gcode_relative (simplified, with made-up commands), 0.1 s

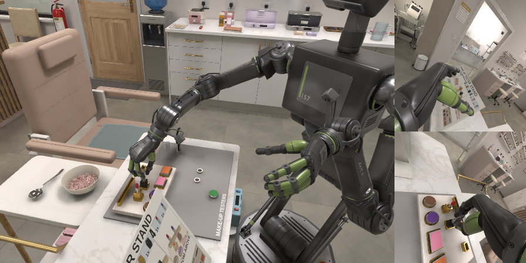R 635 -248 102, 8 -2 -100, 99 8 7, 9, tips 15 34 124, 24 54 125, 6 61 125, -10 43 56, -22 42 51. L 506 151 379, 79 -54 -29, -60 -78 -17, 96, tips 15 12 123, 21 -106 124, 4 -106 125, -13 -107 122, -28 -104 102. Base. Camera 860 415 738, -47 -69 -56, -84 55 2

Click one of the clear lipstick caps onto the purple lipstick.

T1 G91 G1 X0.0 Y-0.1 Z-2.4 A0.0 B0.0 C0.0 S0.0
